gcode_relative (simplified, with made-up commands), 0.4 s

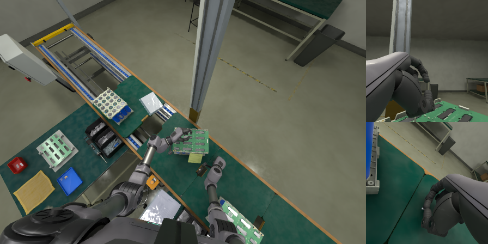R 322 -232 802, 0 0 -100, 85 -53 0, 0, tips 15 39 108, 21 50 110, 5 44 65, -12 41 58, -27 39 53. L 440 1 1022, 27 -86 -44, -70 13 -70, 7, tips 15 -31 109, 22 -62 110, 5 -44 74, -11 -40 66, -27 -37 60. Base. Camera 215 11 1829, 35 7 -93, 20 -98 0

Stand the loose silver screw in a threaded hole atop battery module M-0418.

T1 G91 G1 X-0.1 Y-0.3 Z12.3
T2 G91 G1 X0.0 Y0.0 Z0.0 A0.0 B0.0 C0.0 S7.3
